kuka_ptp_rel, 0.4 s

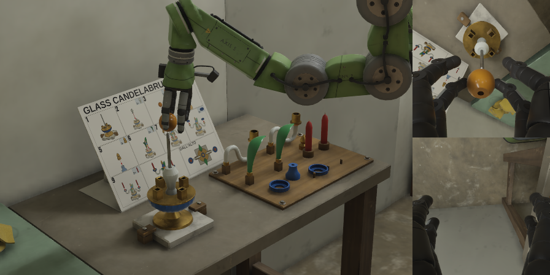R joints 36 -14 55 77 75 -164 -49, 390 -423 975, 0 0 -100, 6 100 0, 126, tips 18 -74 147, 18 74 147, -18 74 147, -18 -74 147. L joints 34 -6 76 53 65 -155 -19, 460 462 1075, 10 8 -99, -64 77 0, 55, tips 18 36 147, 18 -35 146, -18 -26 149, -18 26 148. Torso joints 796. Base. Camera -709 1431 1692, 68 -62 -40, -68 -73 -3

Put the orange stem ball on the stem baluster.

R: PTP_REL {A1 -0.05, A2 -0.02, A3 0.02, A4 0.00, A5 -0.02, A6 0.00, A7 0.05}
L: PTP_REL {A1 0.73, A2 0.91, A3 -1.05, A4 -0.10, A5 0.07, A6 0.56, A7 -1.36}
L: GRIP(54.9)
